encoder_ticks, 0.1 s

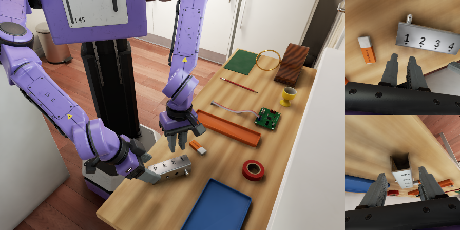R joints 84 -2 65 37 126 68 83, 608 80 56, -9 58 -81, -99 -15 0, 62. L joints 124 6 16 91 -17 -41 -134, 546 173 55, 5 -3 -100, 15 -99 4, 21. Torso joints 734. Camera 1017 34 631, -71 19 -68, 24 97 1
3008,2030,2788,2474,3479,2817,2997,62,3461,2121,2235,3079,1853,1582,522,21,734

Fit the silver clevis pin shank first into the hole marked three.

2962,2000,2788,2409,3477,2819,2961,62,3411,2107,2224,3044,1853,1609,505,21,735
